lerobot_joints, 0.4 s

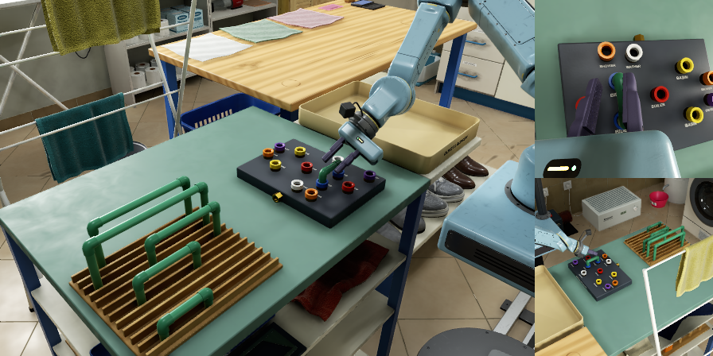R joints 31 60 61 137 0 -22 92, 440 242 101, 23 78 -59, 93 0 37, 26. Torso joints 524. Camera -71 953 612, 59 -60 -54, -71 -70 0
{"j1.pos": 30.7, "j2.pos": 59.6, "j3.pos": 60.6, "j4.pos": 136.6, "j5.pos": 0.1, "j6.pos": -21.8, "j7.pos": 91.7, "grip.pos": 37, "t1.pos": 524.5}

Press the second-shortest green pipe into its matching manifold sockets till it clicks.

{"j1.pos": 15.5, "j2.pos": 56.1, "j3.pos": 60.1, "j4.pos": 133.7, "j5.pos": 11.1, "j6.pos": -29.4, "j7.pos": 96.8, "grip.pos": 37, "t1.pos": 524.3}
